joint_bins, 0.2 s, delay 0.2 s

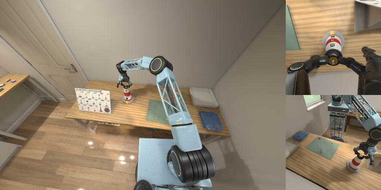R joints -10 70 44 64 134 -64 159, 798 435 266, -1 0 -100, 26 96 0, 22, tips 0 -24 157, 30 95 176, 0 21 160, -30 94 176. Torso joints 740. Camera 16 206 1085, 63 2 -78, 3 -100 0

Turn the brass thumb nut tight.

130 130 134 128 121 125 89 42 128 126 128 128 128 128 128 128 128 128 128 128 128
